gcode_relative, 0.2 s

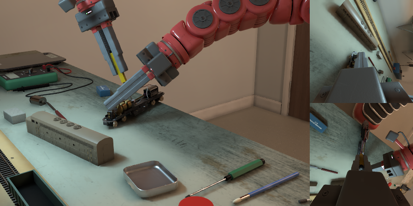R 592 -257 946, -18 35 -92, -40 83 39, 10. L 654 -185 899, 79 -22 -57, 43 -45 78, 0. Camera 991 447 1140, -54 -78 -32, -82 58 -3

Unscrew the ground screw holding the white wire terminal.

T1 G91 G1 X-2.2 Y1.3 Z-0.5 A0.0 B0.0 C0.0 S0.5
